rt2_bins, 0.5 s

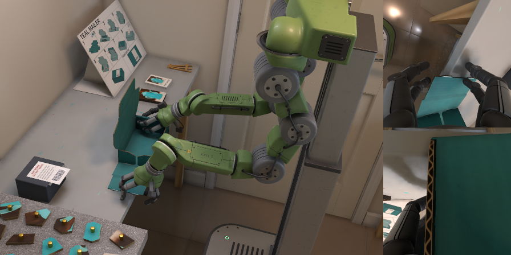R 540 -84 32, 81 5 -58, -6 100 0, 4, tips 18 -12 147, 18 8 146, -18 9 146, -18 -11 146. L 447 256 2, 41 0 -91, 83 41 37, 69, tips 18 43 147, 18 -42 146, -18 -42 146, -18 42 146. Base. Camera 62 1290 1135, 16 -78 -61, -96 -26 7

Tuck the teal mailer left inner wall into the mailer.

0 128 128 128 128 128 128 255 128 128 128 128 128 128 128 128 128 128 128 128 130 132 140 94 119 131 132 128 124 128 128 134 129 128 134 129 128 122 129 128 128 128
